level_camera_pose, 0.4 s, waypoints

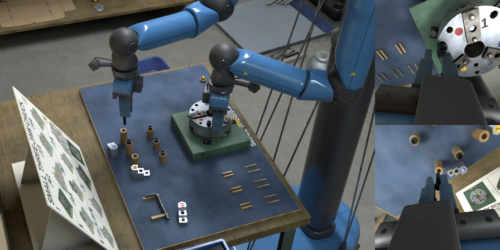R -129 1118 1322, 0 100 -1, -15 -1 -99, 12. L 124 1134 1294, 0 100 0, 16 0 99, 20. Base. Camera 1250, 2 66 75, 100 -4 0
R468780580500600499485499401012 L531784574500600500516500599020 B500500500

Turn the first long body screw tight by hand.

R482775596500600499513499401000 L529784568500600500516500599020
